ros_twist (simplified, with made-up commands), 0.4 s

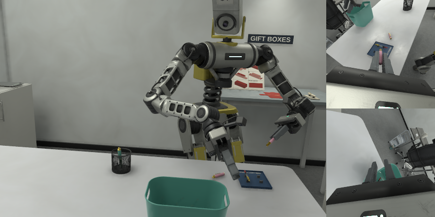R 634 -393 166, 82 -7 -57, 46 -54 71, 21. L 414 -11 150, 10 -86 -50, -91 13 -40, 10. Base. Camera 1198 -893 528, -87 42 -25, 43 90 3

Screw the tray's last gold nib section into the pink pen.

right_twist: {linear: {x: -0.077, y: 0.178, z: -0.045}, angular: {x: -0.80, y: 0.05, z: 0.93}}
right_gripper: {position: 0.021}
left_twist: {linear: {x: 0.000, y: 0.000, z: -0.002}, angular: {x: 0.07, y: -0.71, z: -0.41}}
left_gripper: {position: 0.000}
cmd_vel: {linear: {x: 0.000, y: 0.000}, angular: {z: 0.000}}
